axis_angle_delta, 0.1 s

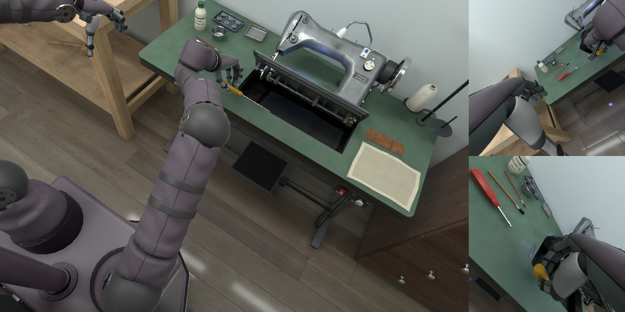R 760 9 835, 11 -37 -92, 99 10 8, 14, tips 11 27 139, 22 55 141, 3 57 140, -12 46 134, -27 52 121. L 531 318 1001, 0 -1 -100, -100 0 0, 114, tips 15 24 137, 21 -109 140, 4 -110 140, -12 -110 136, -28 -111 118. Camera 80 -315 1646, 47 16 -87, 53 -84 14

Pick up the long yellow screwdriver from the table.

right position: 0.0 0.0 0.0; rotation: 0.30 0.49 -0.82 0.3; gripper: 0.0; thumb: 1.4 3.9 -1.6; index: -0.3 -2.5 -1.3; middle: 0.1 -1.6 -0.8; ring: 0.0 0.0 0.0; little: 0.0 0.1 0.0
left position: 0.0 0.0 0.0; thumb: 0.0 0.0 0.0; index: 0.0 0.0 0.0; middle: 0.0 0.0 0.0; ring: 0.0 0.0 0.0; little: 0.0 0.0 0.1
